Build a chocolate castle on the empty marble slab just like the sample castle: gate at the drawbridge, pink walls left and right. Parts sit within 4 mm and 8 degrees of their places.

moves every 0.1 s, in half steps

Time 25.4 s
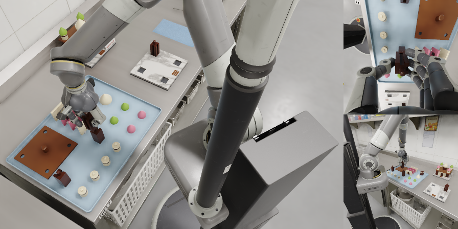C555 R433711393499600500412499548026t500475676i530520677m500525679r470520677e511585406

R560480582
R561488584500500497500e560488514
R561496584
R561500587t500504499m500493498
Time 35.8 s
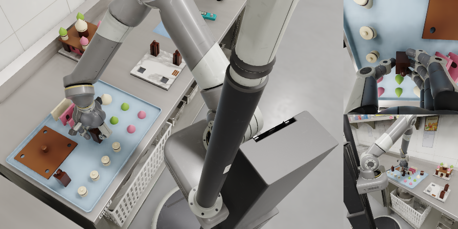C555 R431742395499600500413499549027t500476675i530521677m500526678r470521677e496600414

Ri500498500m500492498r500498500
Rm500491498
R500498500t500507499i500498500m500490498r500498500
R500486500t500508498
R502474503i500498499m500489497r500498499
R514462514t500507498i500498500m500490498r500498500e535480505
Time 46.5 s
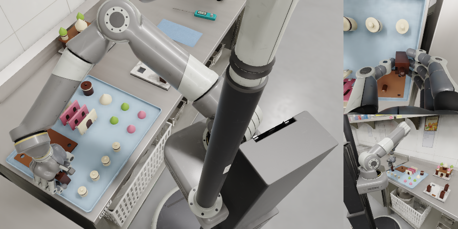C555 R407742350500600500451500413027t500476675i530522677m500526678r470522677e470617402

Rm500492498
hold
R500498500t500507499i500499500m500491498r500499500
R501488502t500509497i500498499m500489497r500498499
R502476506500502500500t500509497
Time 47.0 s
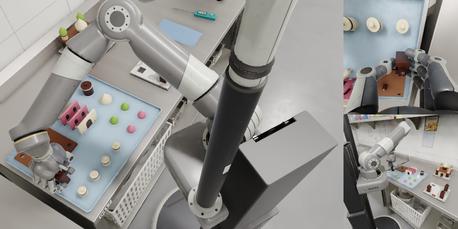C555 R407740351500600500451500413026t500477675i530519676m500526679r470519676e471617402

R510472523500508500500i500498500m500488497r500498500
R519472544500514500500t500508498
R532476569500522500500t500507498
R540478586500528500500e557470549
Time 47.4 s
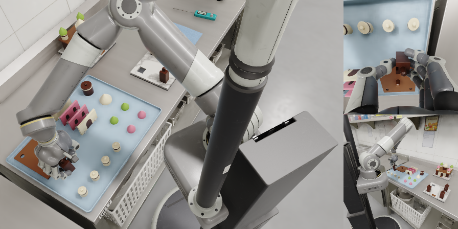C555 R411735360500600500442500418026t500477675i530518677m500527679r470518677e478611406

R545482595499532498500t500505499i500501500m500490497r500501500e561474551
R544486598499532498500t500504499e562474543
R543490596500532500500t500504499i500502500m500491497r500502500e561476536
R543490596502532499500t500504499m500491498
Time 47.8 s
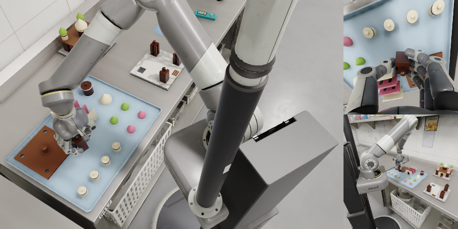C555 R421732383499600500422499437027t500476675i530519677m500526679r470519677e492605416

R543492599502532499500
R544494598499532498500t500504499m500490497
R544494598499532498500
R544494598500532500500e557490524
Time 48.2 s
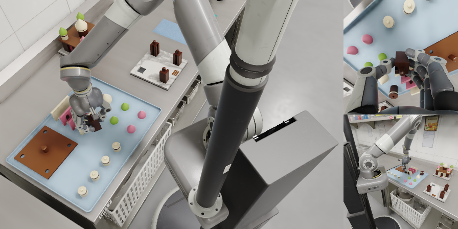C555 R430731402500600499411500455027t500476676i530520677m500526679r470520677e505600422

R544494598502532499500e556492522
R544494598502532499500e552494520
R541496597500532500500
R543498596500532500500
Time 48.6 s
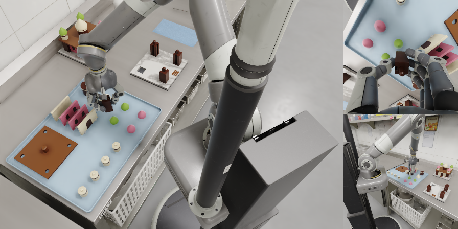C555 R441730426499600500402499482027t500476676i530520677m500526679r470520677e518599427

R544498598502532499500
R544498598502532499500
R544500598502532499500
R543500596500532500500e536512520
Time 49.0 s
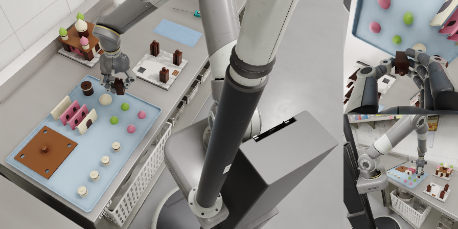C555 R450729445500600500400500503027t500476676i530520677m500526679r470520677e526599430

R543500596500532500500
R544502598500532500500
R544504598502532499500
R543506596502532499500
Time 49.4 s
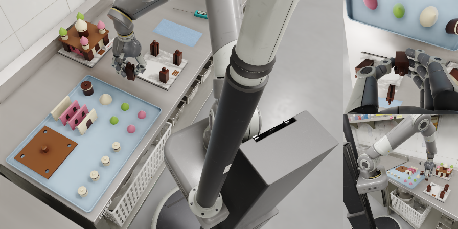C555 R459730467500600500404500528027t500476676i530520677m500526679r470520677e532603434

R540508593503530500500
R536510584501528502500e520528522
R526512559500520500500
R516512533502512499500
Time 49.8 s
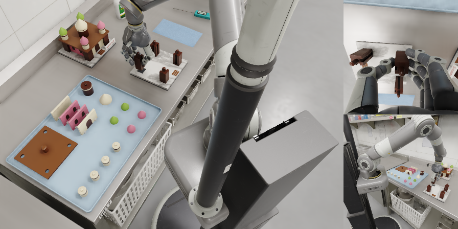C555 R468733485500600499412500548027t500476676i530520677m500526679r470520677e536609439

R506508513
hold
hold
R500508500
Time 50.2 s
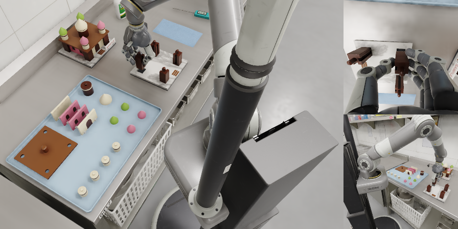C555 R468734486500600500413500549027t500476676i530520677m500526679r470520677e536610439

R500516500500502503500
R499520498
R502520499
R502516499
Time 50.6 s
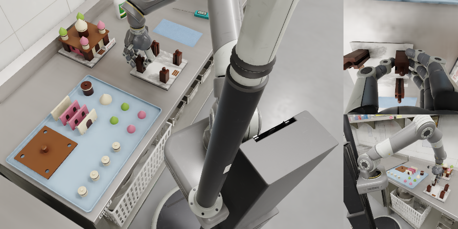C555 R468738486499600500413499549027t500476676i530520677m500526679r470520677e536612441

R500514500
R500514500
R500512500
R500506500
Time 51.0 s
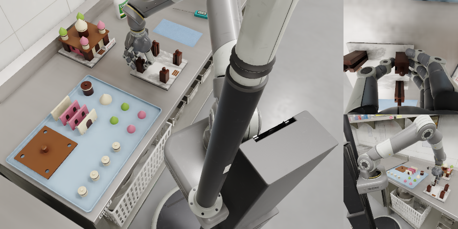C555 R468741486499600500413499549026t500476676i530520677m500525678r470520677e535613441

hold
hold
R500502500t500502499m500495499
Rt500501500m500499500
Rt500499500i500502500m500502500r500502500
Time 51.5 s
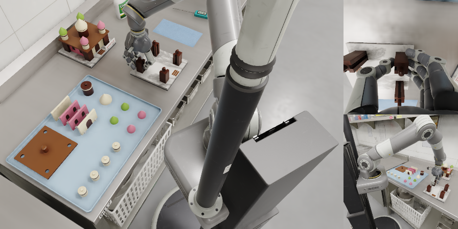C555 R468741486499600500413499549027t500475676i530520677m500526679r470520677e535614442

Rt500497500i500503500m500503500r500503500
Rt500496500i500505500m500504500r500505500
Rt500494500i500506501m500504500r500506501
Rt500496500i500506501m500502500r500505501
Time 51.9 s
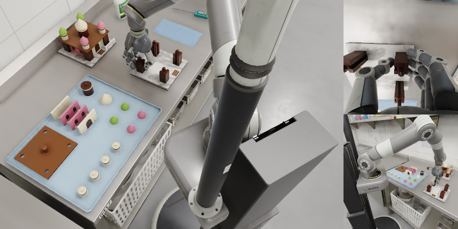C555 R468741486499600500413499549036t500471676i530525677m500530679r470525677e535614442

Rr500504501
hold
Ri500502501m500499500r500502501
R500490500t500496500i500505501m500503500r500506501
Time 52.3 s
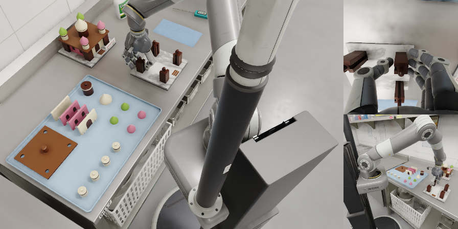C555 R468741486499600500413499549038t500468676i530529678m500530679r470529678e535614442

R500476500i500505500m500503499r500505500
R493460495
R484444487
R467438475t500510500i500490500m500490500r500490500
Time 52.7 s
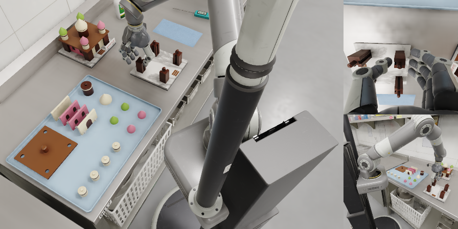C555 R466731484499600500413499550044t500465676i530533678m500533678r470533678e535609439

R444444458t500513500i500488500m500489500r500488500e477474480
R427458443i500489500m500489500r500489500e464484483
R419472439t500506498i500498499m500498499r500497499e452490482
R415482435499500498500t500502500i500498500m500498500r500498500e445498485
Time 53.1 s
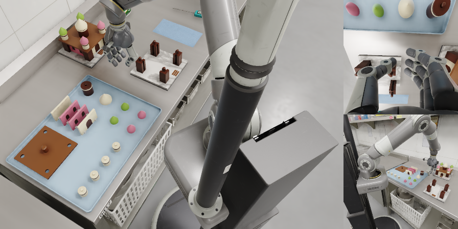C555 R452723474499600500413499549022t500477676i530522678m500522678r470521678e528604434

R412488434t500505499i500498500m500498500r500498500e443502486
R412494434t500510497i500494499m500495499r500495499e440506486
R413500436500498500500t500501500i500499500m500499500r500499500e440512486
R415504435t500497501e438516486
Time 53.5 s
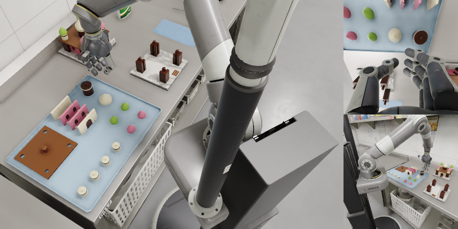C555 R432722459500600500413500549013t500483674i530519677m500519677r470519677e514606431

R414506433m500501501e436518484
R412508434e435522483
R414512433e433526479
R413516436e431532478
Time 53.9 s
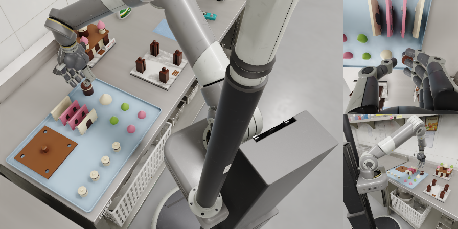C555 R411724443500600500413500549018t500479676i530520678m500520678r470520678e500611427

R416520436e432534475
R418522438e432538472
R422526440e434542471
R439528452e449538477
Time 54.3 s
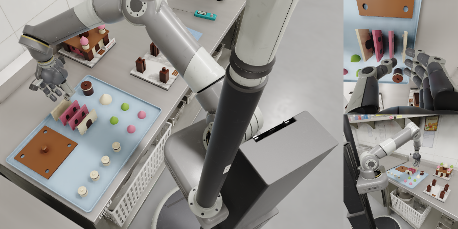C555 R393729430501600500413501549018t500479676i530520678m500520678r470520678e484619421

R462524471
R483516488
R495506497
R499500498500498500500
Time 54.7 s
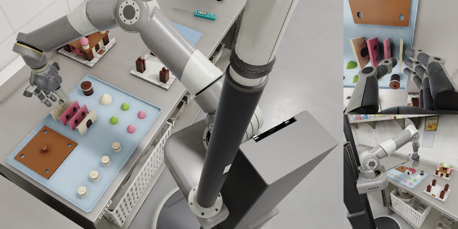C555 R389732427500600500413500549018t500479676i530520678m500520678r470520678e479624419

hold
R500500500
hold
R501504502
R500512503
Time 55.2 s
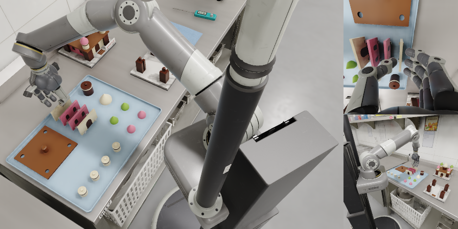C555 R389732427500600500412500548018t500479676i530520678m500520678r470520678e479624419

R498526504501502502500
R497540502
R498540501
R500530500
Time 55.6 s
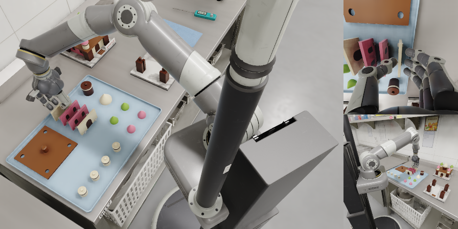C555 R389740428500600500413500549018t500479676i530520678m500520678r470520678e477628419

R500516500
R500506500
hold
Rt500504500i500497500m500496500r500496500
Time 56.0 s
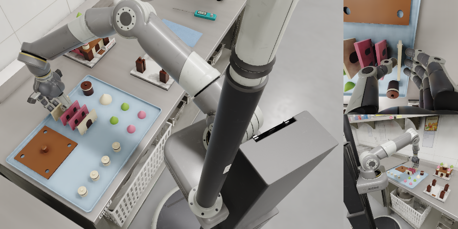C555 R388742428500600501413500549018t500479676i530520678m500520678r470520678e477629419

Ri500496500m500495500
Rt500505500i500496500m500495500r500495500
Rt500504500i500496500m500495500r500495500
Rt500504500i500496500m500495500r500495500
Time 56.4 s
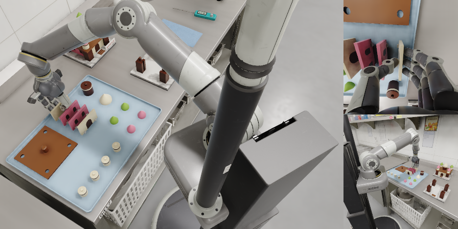C555 R388742428500600501413500549010t500483676i530516678m500515678r470515678e477629419

Rt500504500i500496500m500495500r500495500
Rt500499500i500496500m500494500r500500499
Rt500499500i500496501m500500499r500501500
Rt500504499i500499500m500498499r500498500
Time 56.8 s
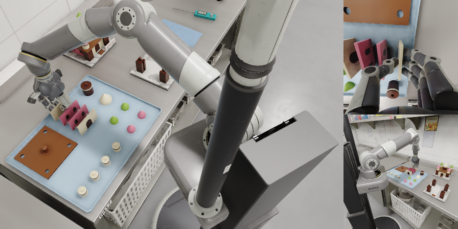C555 R388742428500600501413500549006t500482676i530512678m500511679r470513678e477629419

Rt500510496i500499499m500496498r500495499
Rt500515494i500496497m500493497r500492497
Rt500514494i500494497m500492497
hold
hold
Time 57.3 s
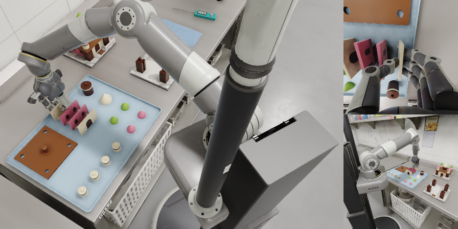C555 R388742428500600501413500549003t500485676i530512678m500511678r470511678e477629419

R500488500
R503474500
R508460507
R517450515
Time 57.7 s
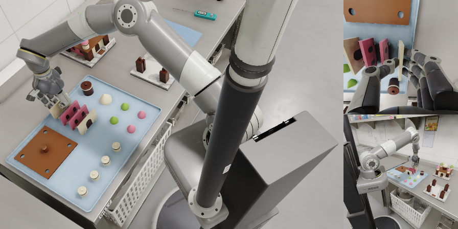C555 R389737428500600501413499549003t500485676i530512678m500511678r470511678e478626419

R538446531e543460519
R557446549
R570454559498500501500
R575462563
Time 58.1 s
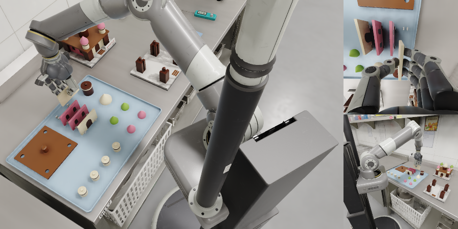C555 R400726438499600501413499549003t500485676i530512678m500511678r470511678e490616424

R575466563500500500500
R577470564
R579474565500500500500e567472521
R579476565501502502500e569476519
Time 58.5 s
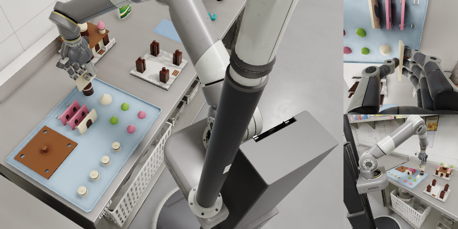C555 R417720452498600501413498549003t500485676i530512678m500511678r470511678e505608428

R578478566
R578480566500500500500
R579484568
R581486566500500500500
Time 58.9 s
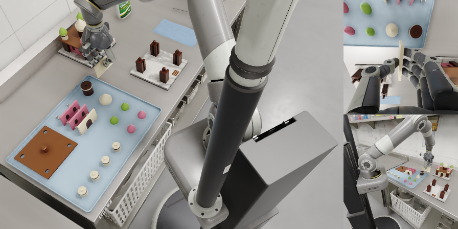C555 R435715466497600502413496549003t500485676i530512678m500511678r470511678e519603431

R579486568
R581488566e556496512
R581492566501502502500e557500514
R579496568
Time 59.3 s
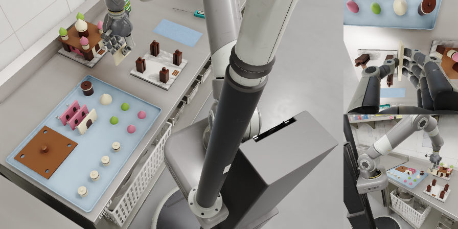C555 R453713481496600502413495550003t500485676i530512678m500511678r470511678e532601433

R579498568
R578502566
R573512560501500502500
R564520552
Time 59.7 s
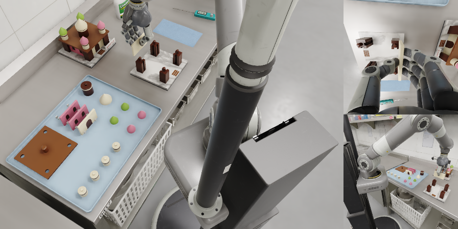C555 R470714495495600503413494549003t500485676i530512678m500511678r470511678e541603435

R542524533
R518522516e513516513
R505514506
hold
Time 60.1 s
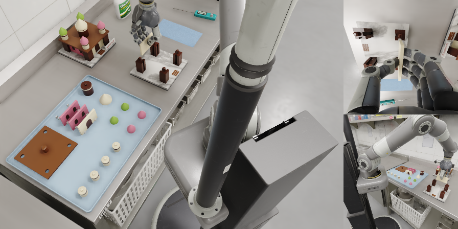C555 R475718500495600503413494550003t500485676i530512678m500511678r470511678e544606437

hold
hold
hold
R499510498501498502500
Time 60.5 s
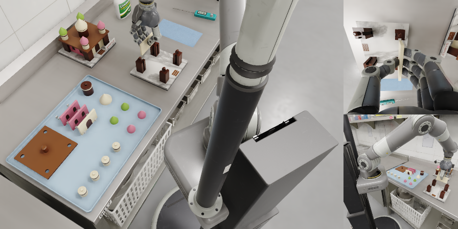C555 R475718500495600503413494550003t500485676i530512678m500511678r470511678e544606437

R499520496502498503500
R499524496
R499522498
R499520498
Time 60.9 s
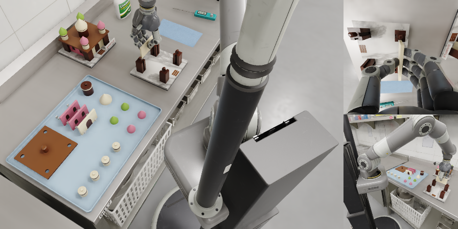C555 R475723500493600504413492549003t500485676i530512678m500511678r470511678e544608438

R500516500
hold
hold
hold
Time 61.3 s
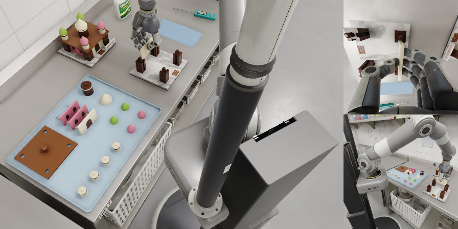C555 R475725500493600504413492549003t500485676i530512678m500511678r470511678e544609439

hold
R500514500i500493497r500493497
R500530500
R500546500
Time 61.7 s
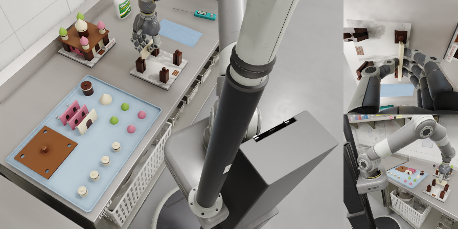C555 R475730500493600504413492549003t500485676i530512678m500511678r470511678e544610440

R500554500
R500546500
R500534500
R500516500
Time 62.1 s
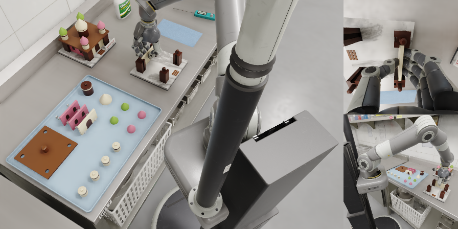C555 R475739500493600504413492549003t500485676i530512678m500511678r470511678e542615443

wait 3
Rt500506498i500497499m500497499r500496499
Rt500499500i500499500m500499500r500499500
R500502500t500498500i500501500m500501500r500501500
Rt500498500i500503500m500503500r500503500
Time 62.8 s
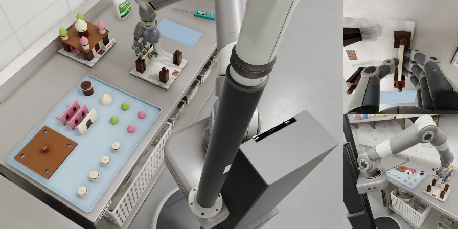C555 R475739500493600504413492549005t500483676i530512678m500512678r470512678e542615443

Rt500498500i500504500m500504500r500504500
hold
Rm500502500r500502500
Rm500502500r500502500
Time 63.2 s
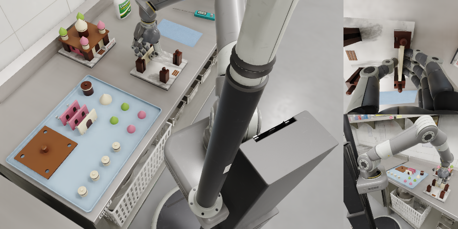C555 R475739500493600504413492549011t500482676i530516678m500516678r470515678e542615443

R500492500t500496500i500504500m500504500r500504500
R500478500r500504500
R495460494e506480488
R486444486e504472482
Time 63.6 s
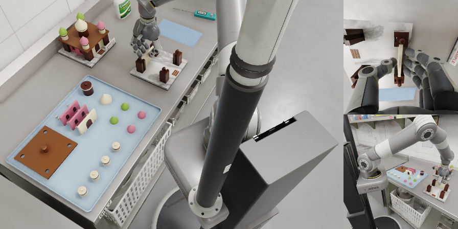C555 R474733499493600504413492549018t500478676i530520678m500519678r470519678e543613442

R471440470e493464478
R452448452500498497500e479464476
R435460434e464468477
R430472428498500497500
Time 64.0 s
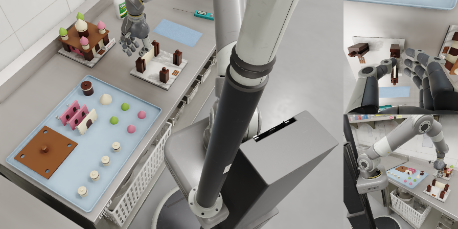C555 R463723487494600504413493548018t500478676i530520678m500520678r470520678e539605437

R426480423
R426490423
R425494422499500498500
R425498422498500497500e449500487
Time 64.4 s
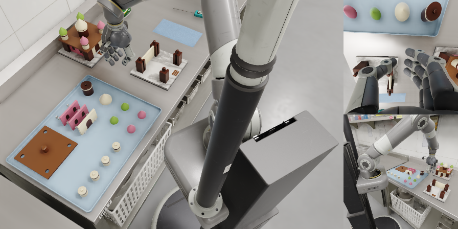C555 R447720470496600503413495548018t500478676i530520678m500520678r470520678e528601432

R424502423e449506490
R425506424499500498500
R426508423499500498500
R426510423
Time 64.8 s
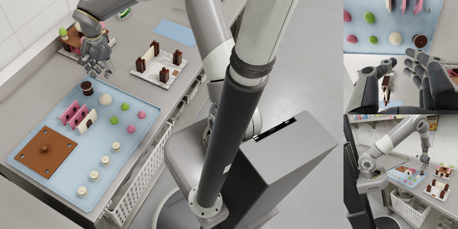C555 R430722453498600502413497549018t500478676i530520678m500520678r470520678e515603429

R426512423499498498500
R426514423e439524487
R425516424499500498500
R428520425
